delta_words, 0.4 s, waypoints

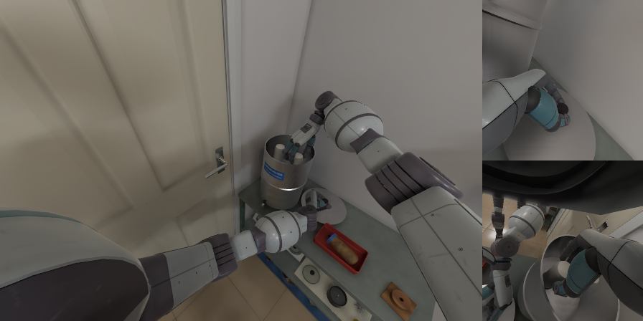R 261 535 620, 1 100 1, -91 1 -41, 56, tips 21 20 153, 30 95 155, 6 96 154. L 457 814 571, 82 54 20, 23 0 -97, 11, tips 21 -36 153, 23 -80 154, 9 -56 78. Base. Camera 857, 0 67 74, 100 0 0

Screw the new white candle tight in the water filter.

R down 2 tipaway 0 close 13t500506500i500491500m500492500 L right 1 tipaway 0 close 11t501472490i505528490m500500500 B500500500
